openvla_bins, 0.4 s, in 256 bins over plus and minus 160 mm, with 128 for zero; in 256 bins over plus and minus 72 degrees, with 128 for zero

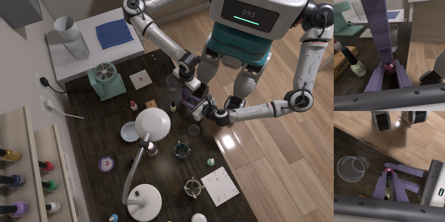R 92 -84 1044, 4 40 91, 68 66 -32, 16. L 91 -66 1092, -57 -37 73, 73 -64 25, 31. Base. Camera 994, -4 -40 -91

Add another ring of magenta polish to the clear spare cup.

128 129 129 128 128 128 68 128 128 128 128 128 128 51 128 128 128
